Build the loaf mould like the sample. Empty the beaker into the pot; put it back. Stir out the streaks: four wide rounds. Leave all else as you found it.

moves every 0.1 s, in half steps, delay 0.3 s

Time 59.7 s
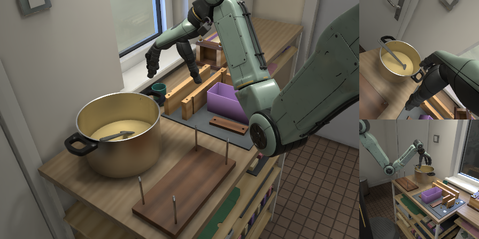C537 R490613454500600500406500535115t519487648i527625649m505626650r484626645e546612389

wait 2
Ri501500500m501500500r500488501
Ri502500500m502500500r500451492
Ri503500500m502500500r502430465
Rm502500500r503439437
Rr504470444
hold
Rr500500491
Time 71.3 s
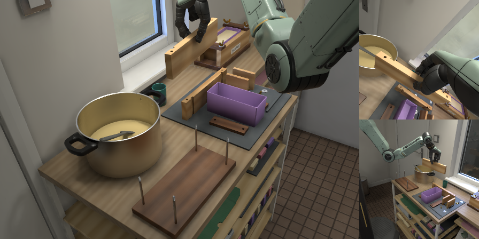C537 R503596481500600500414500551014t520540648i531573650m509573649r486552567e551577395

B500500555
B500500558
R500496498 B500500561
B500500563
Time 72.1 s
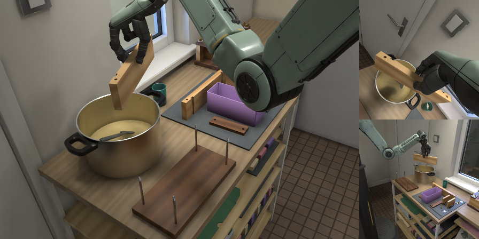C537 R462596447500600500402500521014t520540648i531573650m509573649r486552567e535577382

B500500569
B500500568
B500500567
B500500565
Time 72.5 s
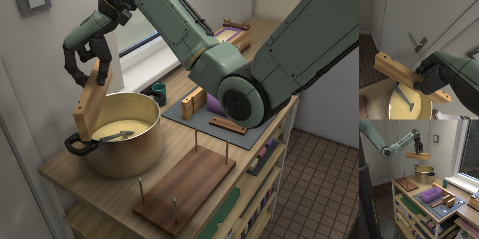C537 R441596419500600500400500500014t520540648i531573650m509573649r486552567e527577370

B500500563
B500500561
B500500558
B500500554
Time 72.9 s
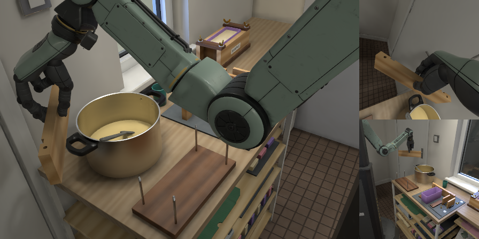C537 R428596388500600500402500479014t520540648i531573650m509573649r486552567e522577358

B500500550
R500498502 B500500546
B500500541
B500500536
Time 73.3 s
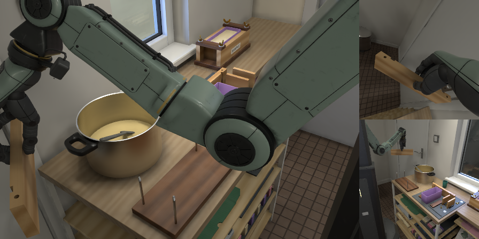C537 R422596359500600500408500462014t520540648i531573650m509573649r486552567e519577346

R502496502 B500500531
B500500526
B500500520
R500498502 B500500513
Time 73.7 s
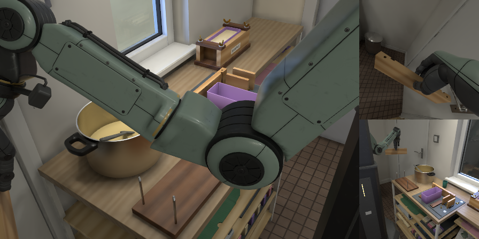C537 R421596338500600500413500450014t520540648i531573650m509573649r486552567e519577338

B500500507
B499500503
B494500500
B487500500
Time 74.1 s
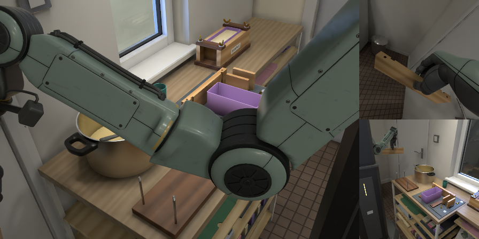C537 R421596328500600500417500445014t520540648i531573650m509573649r486552567e519577334

B479500500
B471500500
B463500500
B457500500
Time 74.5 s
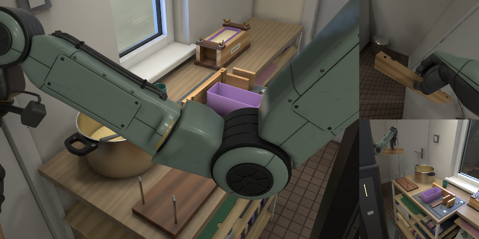C537 R422596329500600501417500444014t520540648i531573650m509573649r486552567e521577336

B453500500
B448500500
B444500501
B441500501
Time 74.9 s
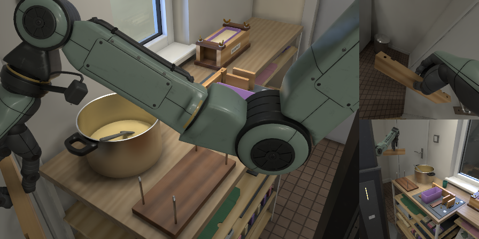C537 R433596341500600500417500444014t520540648i531573650m509573649r486552567e531577347

B439500501
B438500500
Rt505527490 B438500500
R500498500 B439500501
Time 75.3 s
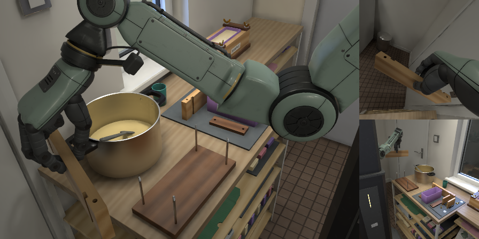C537 R449596359500600500417500444014t520540648i531573650m509573649r486552567e547577366

B442500501
B445500501
B449500500
B454500500
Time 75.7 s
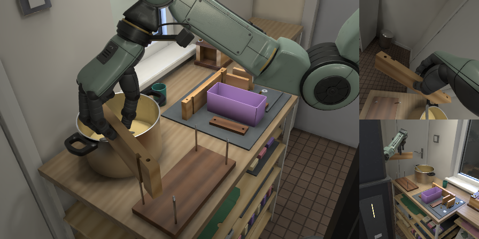C537 R467596379500600500417500444014t520540648i531573650m509573649r486552567e565577386

B460500500
B467500501
B474500501
B481500500
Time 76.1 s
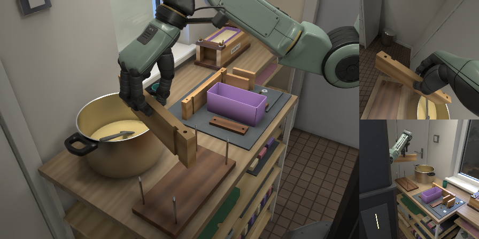C537 R482596397500600500417500444014t520540648i531573650m509573649r486552567e580577403

B489500500
B496500499
B500500493
B501500484
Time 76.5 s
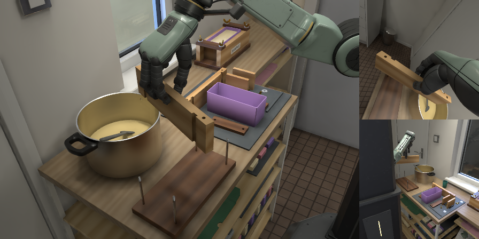C537 R490596406500600500417500444014t520540648i531573650m509573649r486552567e588577412

B500500474
B500500465
R503496506 B500500456
B500500450
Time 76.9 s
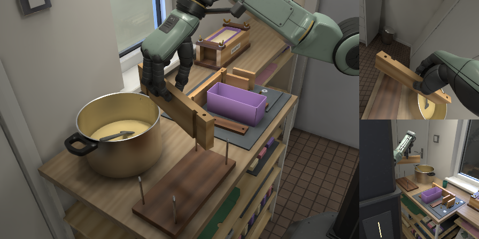C537 R490596409500600500416500446014t520540648i531573650m509573649r486552567e588577414

R500498500 B500500445
R500498500 B500500440
R500498502 B500500437
B500500437
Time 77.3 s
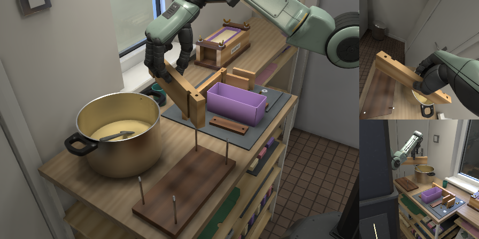C537 R491596431500600500410500457014t520540648i531573650m509573649r486552567e588577423

B500500437
B500500439
Rt503527490 B500500443
B500500448
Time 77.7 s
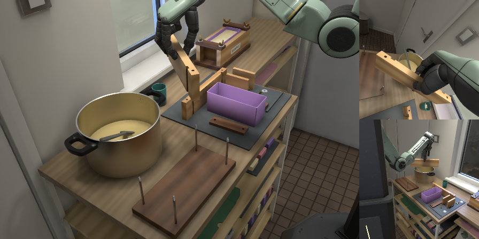C537 R496596461500600500403500474014t520540648i531573650m509573649r486552567e590577435

B500500454
B500500462
B500500470
R499498496 B500500479
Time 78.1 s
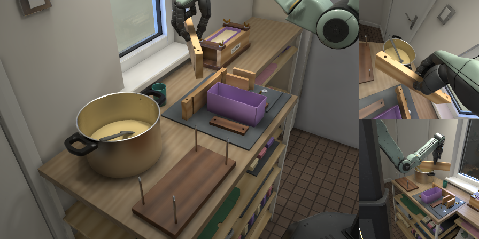C537 R506596488500600500400500492014t520540648i531573650m509573649r486552567e594577446

B500500489
R499496496
hold
R500498498
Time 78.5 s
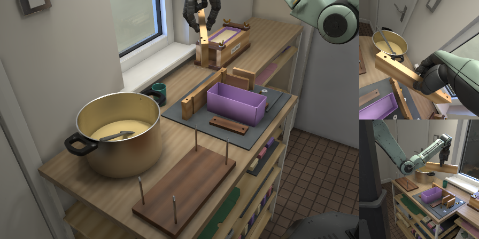C537 R513596502500600500400500502014t520540648i531573650m509573649r486552567e597577452

hold
hold
hold
R499500486500502500500
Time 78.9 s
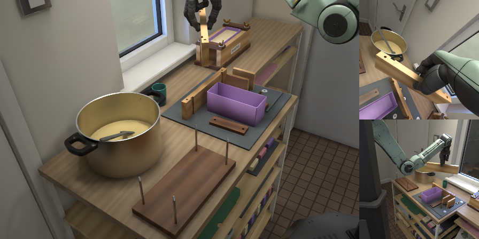C537 R513596503500600500400500502014t520540648i531573650m509573649r486552567e597577452

R498504470500504500500
R498512445500510500500
R498518423500514500500
R497522405500516500500
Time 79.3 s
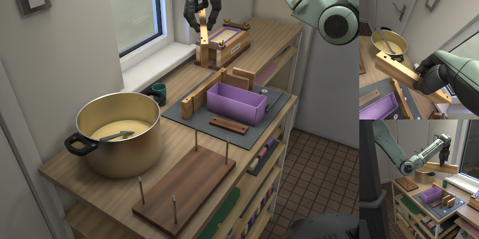C537 R513596501500600500400500503014t520540648i531573650m509573649r486552567e598578451

R495522397500516500500
R495524397500516500500
R495524397500516500500
R493524398500518500500
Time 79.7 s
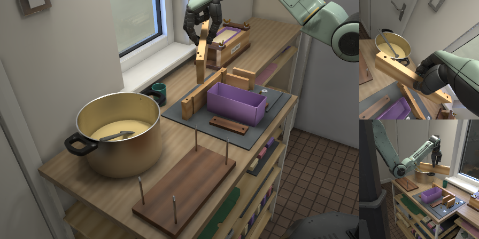C537 R512601483500600500401500514014t520540648i531573650m509573649r486552567e602583439

R495524397498518500500
R495524397498516500500
R495524397498516500500
R495524397500516500500
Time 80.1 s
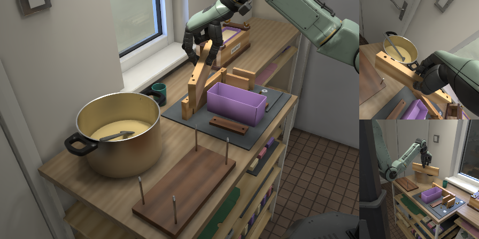C537 R511607460500600500404500527014t520540648i531573650m509573649r486552567e610588426

R495524397500516500500
R495526397498518500500
R493524398498518500500
R493524398498516500500
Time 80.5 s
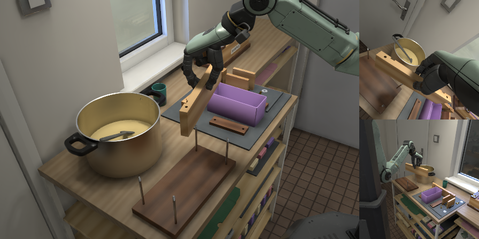C537 R510612438500600500408500539014t520540648i531573650m509573649r486552567e616590417

R496524399498516500500
R495522407500516500500
R496520421500514500500
R496520446498508500500
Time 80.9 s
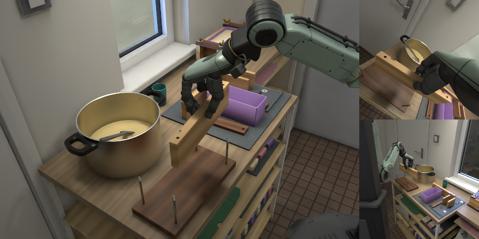C537 R508618415500600500414500551014t520540648i531573650m509573649r486552567e617590413

R499520472498504500500
R500518490
R502518498
hold
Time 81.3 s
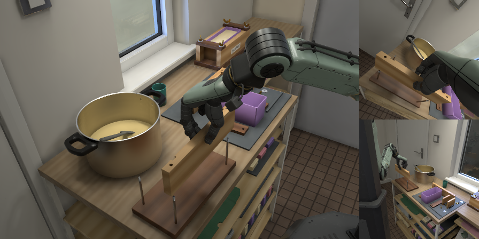C537 R507624400500600500419500559014t520540648i531573650m509573649r486552567e614590408

hold
R500498500
hold
hold
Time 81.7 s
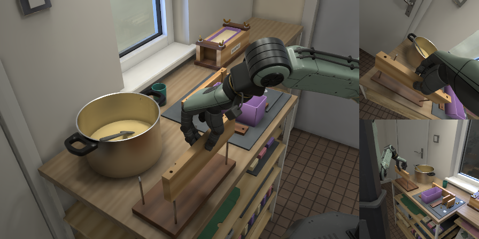C537 R507627399500600500419500559014t520540648i531573650m509573649r486552567e615590408

hold
R500500500
R502502502498502500500
R502504502
R502504502
R500504502
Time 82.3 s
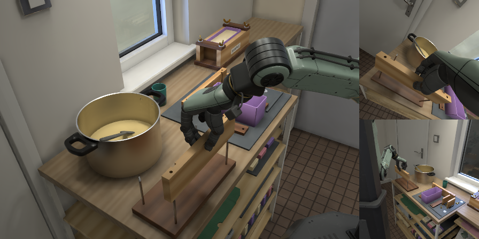C537 R507627399500600500419500559014t520540648i531573650m509573649r486552567e615590408

R500506500
R500508500
R500508500
R500508500
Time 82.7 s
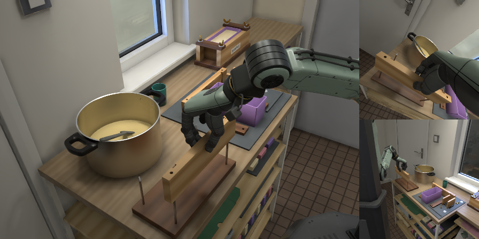C537 R507628399499600499420500560014t520540648i531573650m509573649r486552567e615590408

R502508500
R502508500
R500508500
R500504500
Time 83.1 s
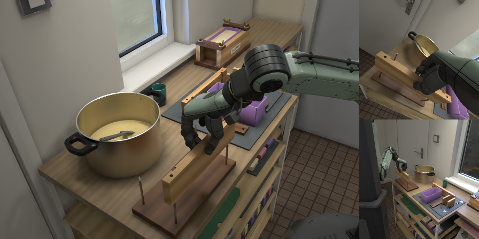C537 R507631399500600499420500560014t520540648i531573650m509573649r486552567e616590409

hold
R500500502
hold
hold
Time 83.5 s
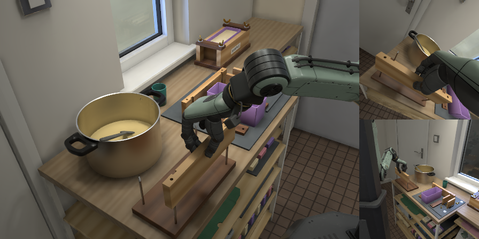C537 R507632399499600499420500560014t520540648i531573650m509573649r486552567e616590409

hold
R500510500
R500524500
R500540500
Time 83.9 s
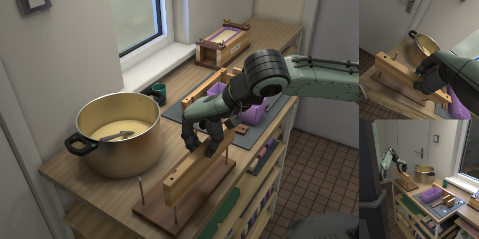C537 R507633399500600499420500560014t520540648i531573650m509573649r486552567e616590409

R500552500
R500556500
R500554500
R500544500
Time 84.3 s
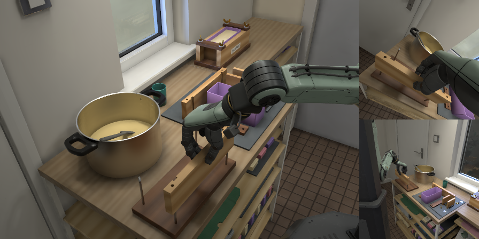C537 R507640399500600499420500560014t520540648i531573650m509573649r486552567e617590409

R500532500
R502520502
R502510502
R500504500
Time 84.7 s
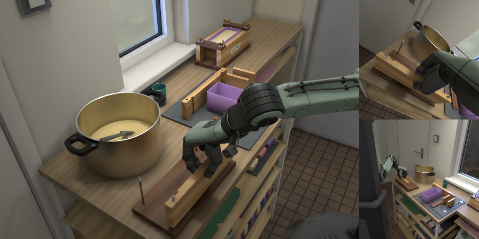C537 R507651399500600499420500560014t520540648i531573650m509573649r486552567e617590409

hold
hold
R500502500t503520493i498488496m499490496
Rt501507498i499496499m499497499
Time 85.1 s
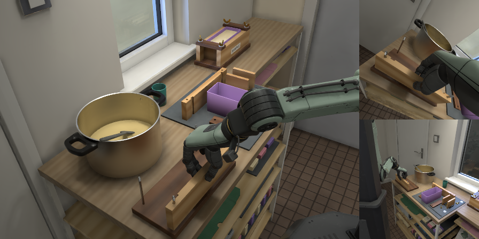C537 R507653399499600499420500560014t520540648i531573650m509573649r486552567e617590409

Rt500499500i500501500m500501500
hold
Ri500501500
Rt500499500i500501500m500501500
Rt500497500i500503500m500503500
Rt500495500i500505500m500506500r500499503
Ri500504500r500499506
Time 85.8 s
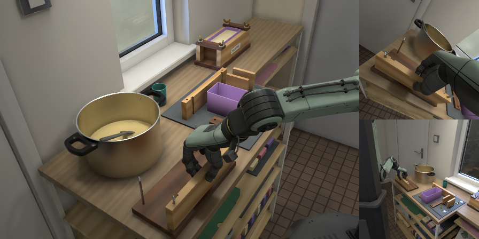C537 R507654399499600499420500560018t520538649i531575650m509575649r486552567e617590409

Ri500502500m500502501r500499506
Rm500499501r500499507
Rr501499506
Rr501498505
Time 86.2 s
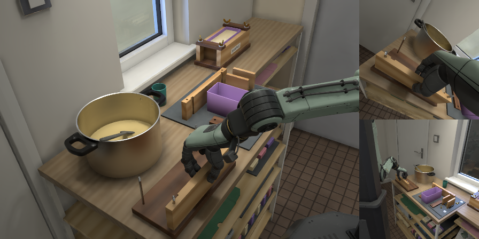C537 R507654399499600499420500560028t520533649i531579650m509580649r486551572e617590409

R500498500
R500496500
R500486500r500500501
R500472502m500501500
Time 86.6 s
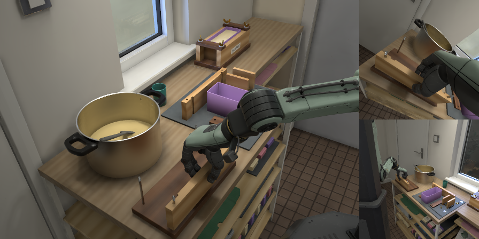C537 R507654399499600499420500560027t520533649i531579650m509579650r487549579e617590409

R503456516
R504446534
R507444560
R509452582502498500500
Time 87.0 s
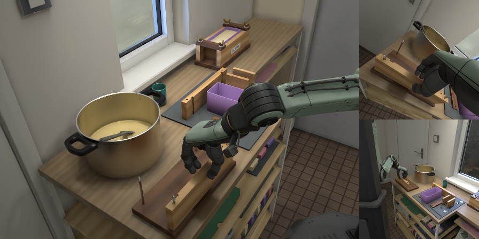C537 R507649400499600499420500560027t520533649i531579650m509579650r487548580e618590409

R510468598
R511486606
R512496608
R511498606
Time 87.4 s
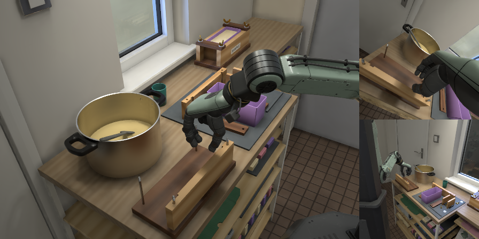C537 R509638414499600499419500559028t520533649i531579650m509580650r487549580e621591412

R511500606
R512502608
R512500608502500500500
R512500608
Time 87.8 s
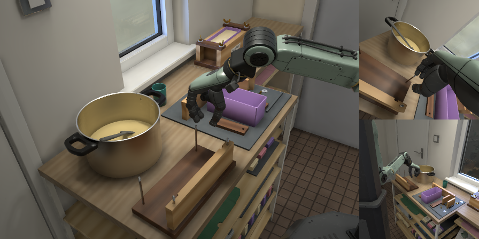C537 R512637438499600499419500559028t520533649i531579650m509580650r487549580e624591415

R511500606
R511500606
R512502608
R512504608502500500500
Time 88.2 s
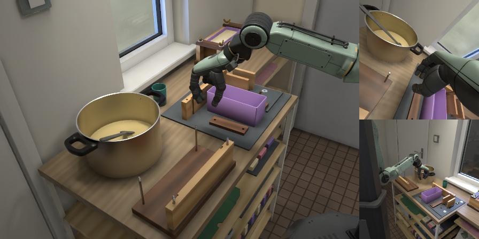C537 R515637462500600499419500558028t520533649i531579650m509580650r487549580e622591418

R512510608
R511512606
R511514606
R511514604
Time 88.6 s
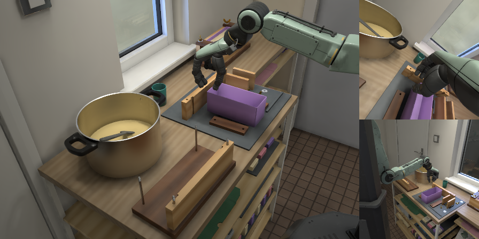C537 R517638486500600499419500558028t520533649i531579650m509580650r487549580e617590424

R512516595502500500500
R509516584
R507518558
R504520532
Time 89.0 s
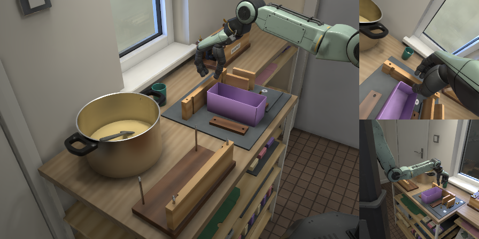C537 R520641506500600499419500558028t520533649i531579650m509580650r487549580e611587435

R502520512
R500518502
R500512498
hold
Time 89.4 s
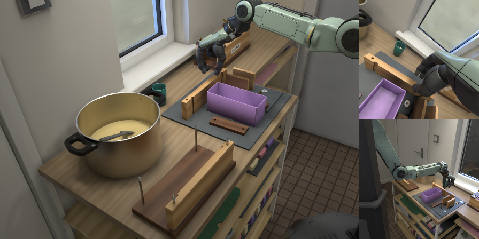C537 R522645520500600499419501558028t520533649i531579650m509580650r487549580e607584443

hold
hold
hold
R498512500
R498524500
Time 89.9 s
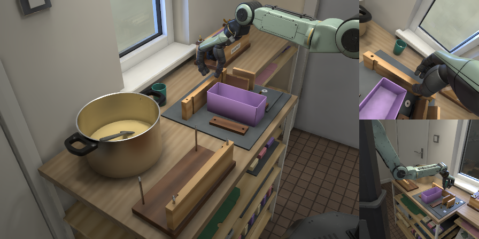C537 R522648520500600500419500558028t520533649i531579650m509580650r487549580e607584443

R498532500
R500534500
R500528500
R500518500
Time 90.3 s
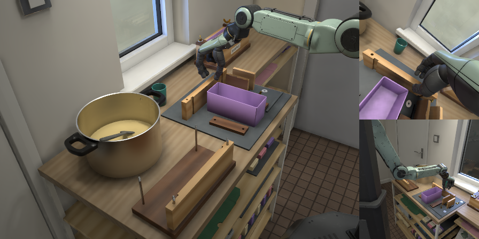C537 R521650520500600500419500558028t520533649i531579650m509580650r487549580e606583444

R500508500
hold
hold
Rt500503500i500496500m500496500
